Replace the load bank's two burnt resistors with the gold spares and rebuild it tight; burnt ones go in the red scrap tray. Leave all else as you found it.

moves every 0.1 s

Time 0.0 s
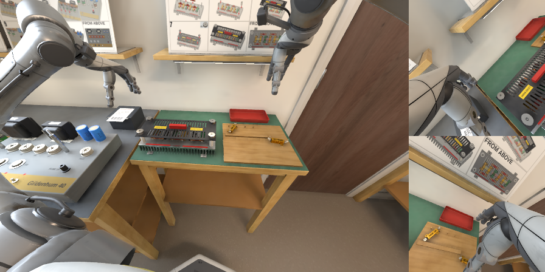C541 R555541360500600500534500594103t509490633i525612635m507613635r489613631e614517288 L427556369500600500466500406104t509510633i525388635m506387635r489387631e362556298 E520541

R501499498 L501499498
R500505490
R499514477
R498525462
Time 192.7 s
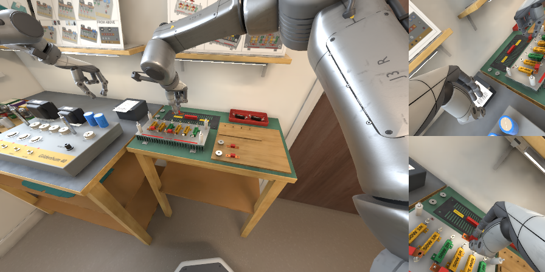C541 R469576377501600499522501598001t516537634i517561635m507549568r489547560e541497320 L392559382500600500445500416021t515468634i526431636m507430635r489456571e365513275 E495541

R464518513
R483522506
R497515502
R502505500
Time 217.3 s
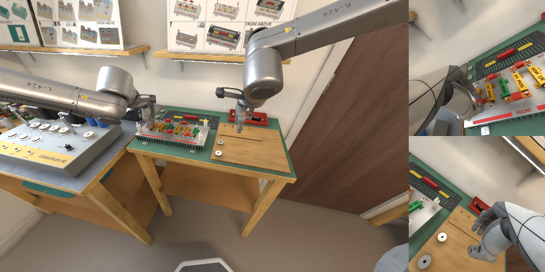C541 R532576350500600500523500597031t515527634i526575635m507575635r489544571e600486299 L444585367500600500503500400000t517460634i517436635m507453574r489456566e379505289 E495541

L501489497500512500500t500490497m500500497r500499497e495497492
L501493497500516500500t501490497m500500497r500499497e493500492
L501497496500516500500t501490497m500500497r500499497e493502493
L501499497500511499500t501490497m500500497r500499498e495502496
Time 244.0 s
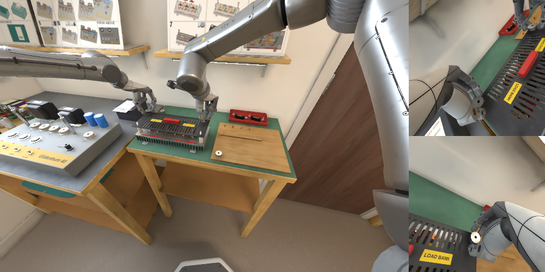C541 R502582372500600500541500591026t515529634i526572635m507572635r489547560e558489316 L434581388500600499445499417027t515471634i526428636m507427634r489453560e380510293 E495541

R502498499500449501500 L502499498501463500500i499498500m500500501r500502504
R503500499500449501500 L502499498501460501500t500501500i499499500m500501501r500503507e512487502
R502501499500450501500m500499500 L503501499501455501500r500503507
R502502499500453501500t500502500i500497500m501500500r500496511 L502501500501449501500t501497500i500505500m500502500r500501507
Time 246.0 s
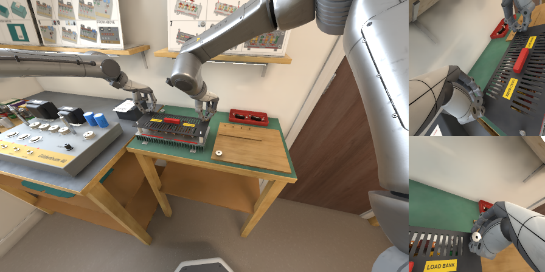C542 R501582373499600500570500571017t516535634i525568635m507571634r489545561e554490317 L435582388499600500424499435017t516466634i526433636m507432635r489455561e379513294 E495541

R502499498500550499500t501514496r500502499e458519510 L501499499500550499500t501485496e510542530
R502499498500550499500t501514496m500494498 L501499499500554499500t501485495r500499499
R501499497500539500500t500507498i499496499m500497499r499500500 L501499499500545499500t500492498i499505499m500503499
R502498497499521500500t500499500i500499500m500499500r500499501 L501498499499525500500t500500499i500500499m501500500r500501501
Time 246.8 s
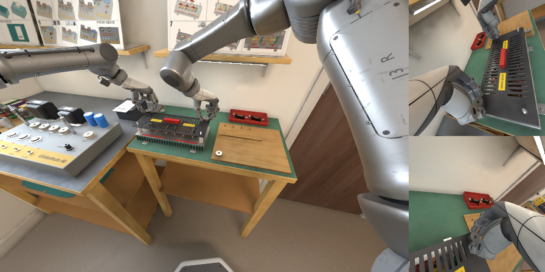C541 R502582372501600500583499556022t516533634i526571635m507572635r489546561e545493318 L435581388500600499413499450022t515468634i527431636m507429635r489455561e381521299 E495541

R502499499500447501500t500498500i500501500 L501498499501452500500t499503500i500496500m500497499
R502499500500447501500m500500499 L502499499501458500500i499496500e508462485
R501499499500447500500i499500500m500499500e548497496 L502500499501461500500i500497500m500498500
R501499498500447501500t500498500r500499503 L502498498501463500500i500498500r500501504
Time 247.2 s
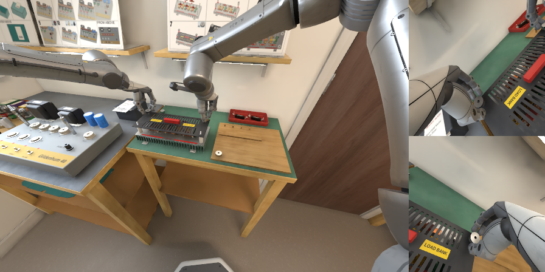C541 R502582372501600500533500594024t515532634i526572635m507573634r489546561e563489316 L434581388500600499451499413028t515471634i526427636m507427635r489455561e382505292 E495541

R501499498500448501500t500497500r500498505 L502499498501461501500i500500499r500501506e512487502
R501500499500448501500i500501500r500499505 L502500499501455501500r500502507
R501501500500451501500t500503500i501497500m500498500r500499507 L502501500501449501500t501496500i499506500m500503500r500501507
R502501500501455502500i501496500m500501500 L502501501501444501500t501495500i500504500m500504500
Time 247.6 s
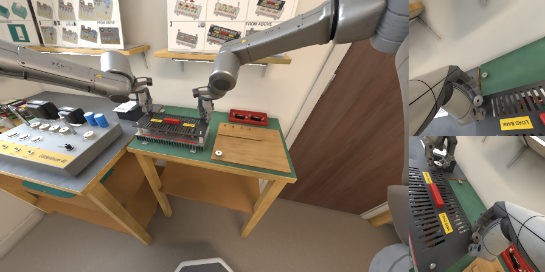C541 R502582372502600499457502590024t515531634i526571635m507572635r489544569e584496317 L435582388501600499521499402025t515469634i526429636m507428635r489457570e388501294 E495541

R502500500501467502500i500496500e534531506 L502499500501454501500i500504500m500504500
R502499499501483502500t500503500i500496500 L501499499501476501500t501496500i500499500m500504500
Rt500500501i499500500m500501501 Lt500498499i499502499m500501499
Rt500504499i499497499m500498500 Lt500492498i499505499m500504498r500499498
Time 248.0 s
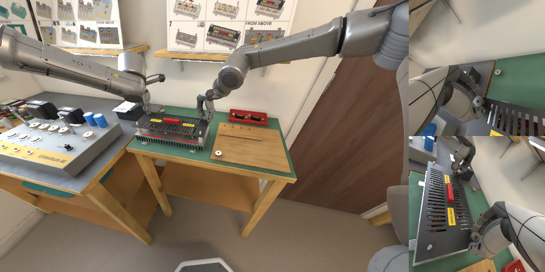C542 R502582372500600500439500579023t516533634i526570636m507574635r489543571e592504318 L435582388500600501551500414020t516467634i526430635m507430635r489457571e395499298 E495541

Rt501511497i499493498m500495499r500500497 Lt501486495i499508498m499507497r500500497
Rt501515495i499491497m500493497 Lt501486496r500500497
R500499499500502500500t501514496r500500497 L500499499500504501500t500491498i499505499m500504499r500500497
R499499499500515500500t501514495i498490497m499494498r500500497 L500499499500523500500t500491498r500500497
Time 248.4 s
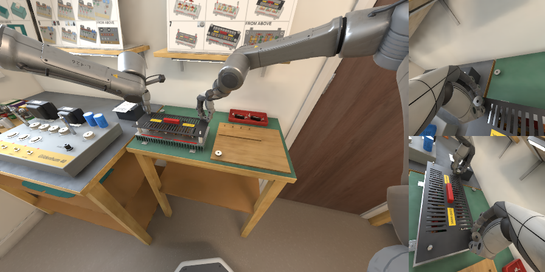C542 R502583372500600499439500579018t516535634i526569635m507571634r489543568e592504318 L435582388500600500549501413018t516466634i526431635m506431635r489456568e395499298 E495541

R499498499500529500500t501512497i498491498m499495499r500500497 L500499499499544500500t500491497r500500497e471510485
R498498498501541500500t500509498i499493499m500497500r500500497 L499499498500553499500t500491497r500500497
R499498499501547499500t500510497i499492498r500501497 L499499498500552499500t500489497i499506498m500505498r500499497
R500499499501550499500t500512496m500496498r500501497e441479499 L500499499500546499500t500488496i499507498r500499497e487509495
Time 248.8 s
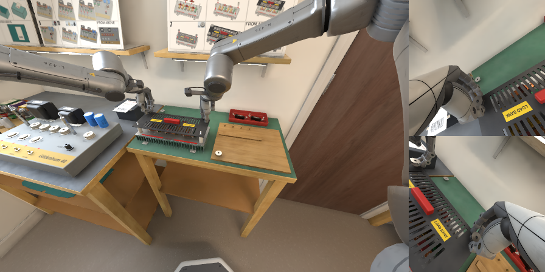C541 R502583372499600500487500599018t516535634i526568636m507570635r489544564e578492316 L435582388499600499485499401018t516465634i526431636m507430635r489456564e384503292 E495541

R500499499500551499500t501514495i498491497m500495498r500501497 L500499500500540499500t500486495i499509497m500507497r500499497
R500499499500552499500t501515495r500501498 L500499500500537499500t500486496m500506498r500499498
R500499499500552499500t501514495e445504505 L501499500500538500500t500485496m500507498
R500499499500551499500t501514496i498490497r500502499 L501499500500541500500t500485496r500498499
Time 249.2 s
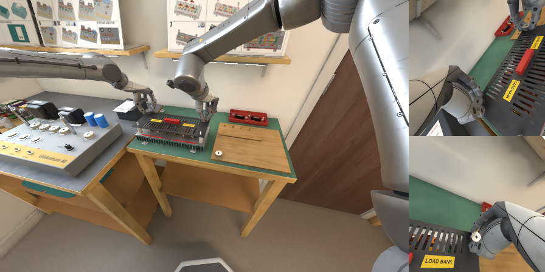C541 R501583372499600500564500577017t516535633i526568636m507570634r489545561e556489316 L435582388499600500430499429018t516466634i526432635m507432635r489454561e380511293 E495541

R501499499500550499500t500514496 L501499499500546500500t500484495m500506498
R501499499500550499500t500514496 L501499500500552499500t500484495e517542534
R501499499500547500500t500510497i499492498m500496499 L501498500499553499500t500488497i499506499m500504499
R501498499500530500500t500504499i500497499m500499499 L502498499499536499500t500496499i499502499m500502499
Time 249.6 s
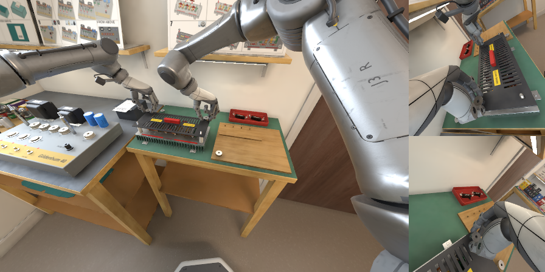C542 R502582373500600501597500526017t516535634i526569636m507570635r489547560e542496320 L435582389500600501401500483018t516465634i526431635m507431635r489453560e384526304 E495541

R501497498499509500500t500499500i499500500m500501500 L503497498499512500500t500501500i500501500m500500499
R501496497500482500500i499501500 L502496498500480501500i500499500m500499500e491490490
R501497497500461500500t500499500i499501500e518481491 L501496498500456501500t500500499i500499500m500499500e479475474
R502497497500450500500m500501500 L500497496500447501500t500500499i500498500m500498501e481465470
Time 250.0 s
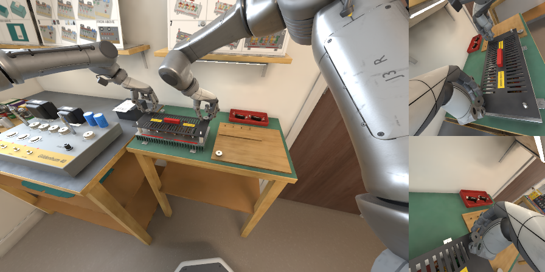C542 R501582372500600500587500549022t516534634i526572636m507572635r489547560e544494318 L434581388500600500410500457022t516468634i526430635m507430635r489453560e382523301 E495541

R502498498500448500500t500498500i500502500m500503500 L501498497500449500500t500502500i500497500m500497500e493461475
R502499500500448501500i500501499 L503499499501456500500
R502500500500448501500m500501500 L503499499501460500500i500499500r500501501
R502499499500448501500t500498500i500501500m500499500r500499502 L502499498501463500500t500502500r500502505
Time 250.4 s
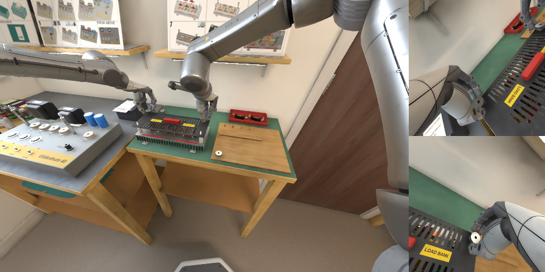C541 R502582372500600499532500595025t515532634i526573635m507574635r489547560e560488316 L435581388500600500451500413026t515470634i526427635m507428635r489454561e381507292 E495541

R502499499501449501500t500497500i500501500m500498500r500498505e554509500 L502499497501463500500r500503507
R502500499501449501500r500499506 L502500498500458501500t500502500i499500500r500502507e513491505
R501501499500450501500t500501501i500497500r500498509 L502500499500451501500t500499501i499502500m500501501r500501507
R502502500500454501500t501504501i500495500m500497501 L501501500501446501500t501496501i500505500m500504501
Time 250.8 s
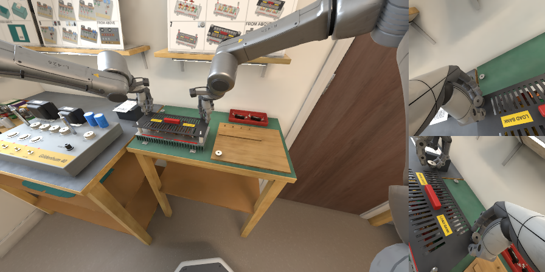C541 R501582372501600499463501593026t515530634i526572636m507573635r489544569e581494316 L435582388501600499512499401026t515471634i526428635m507428635r489456570e387500293 E495541

R502501501500460501500t501504500i500495500m500501500 L502500500501447501500i500505500m500505500r500500502e537492523
R503500500500476502500t501506500i500494500m500501500 L502499500501465501500t501494500i500500499m500506500
R501499499500490502500t500501500i500494500 Lt501494500i500498500m500501500
Rt500503499i499498499m500498500 L499499497500497501500t500495498i499503499m499504498
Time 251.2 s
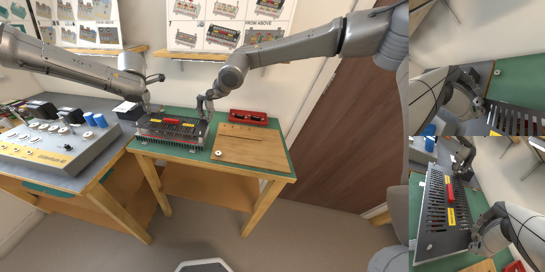C542 R501582372500600499438500579021t516533635i527568636m507573635r489544572e592504318 L435582388501600500550500413021t516467635i526430635m507429637r489456571e395498298 E495541

R499499499t501509497i498495498m500495499r500500498 Lt501489496i499507499m499507496r500500497
Rt502516495i498493497m500492498r500500497 Lt501484494i499510497m499511495
R501499499501503500500t501513496m500495498r500500497 L500499499500504501500t501484495i499510498m500510496r500500497
R500499499500516500500t501512497r500500497 L499499499500523500500t501484495r500500497
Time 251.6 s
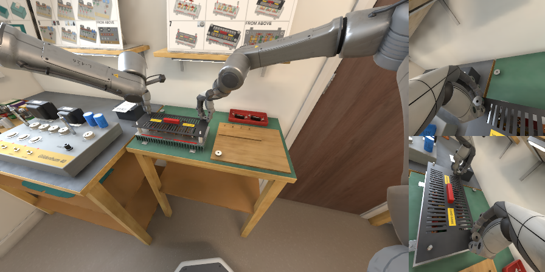C542 R502582372500600500439500579018t516535634i526568635m507570635r489544569e592504318 L435582388500600500549500413017t516465634i526432635m506431635r489456568e396498298 E495541

R500499499500530500500t501513496i499492498r500500497e466470495 L499499499499544500500t501484495r500500497e469511485
R499499499500541499500t501511497i499493498r500500497 L498499498500553499500t501484495r500500497
R499499499501547499500t501511497r500500497 L498499498500552499500t501484495r500499497e478510488
R500499500501550499500t501513496i499492497r500501497 L499499499501546499500t501484495r500499497
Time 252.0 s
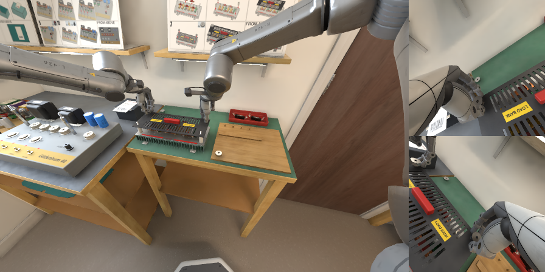C541 R502583372499600500495500600018t516535634i526568635m507570634r489544564e577491315 L435582388499600500477499403017t516465634i526432636m507431635r489456564e385502292 E495541

R501499500501551499500t501515495m499494498r500501497 L500499500501540500500t501484495r500499497
R501499499500552499500t501516495i498491497r500501497e443497503 L500499500500537500500t501484495
R500499499500552499500t501516495r500501498 L500499500499537500500t501484495r500499498
R500499500500551499500t501515495 L500499500499541500500t501484495m500508497
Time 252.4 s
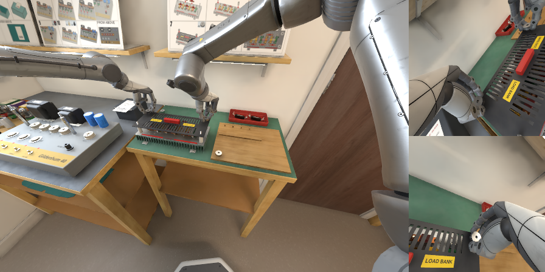C541 R501583373499600500564500577017t516535634i526568635m506570634r489545561e555489316 L435582388499600500431499428017t516465634i526432636m507431635r489455561e380510293 E495541

R501499499500551499500t501515495r500502499 L501499500500547499500t501484495r500499499
R501499499500550499500t501515495 L501499500499553499500t500484495i498509497e517541534
R501499499500546500500t500511497i499493498m500496499 L501499500499552499500t500488496i498507498m499506498
R502498499500530500500t500504499i499497499m500499499r500499500 L502498500499536499500t500496499i499503499m500502499
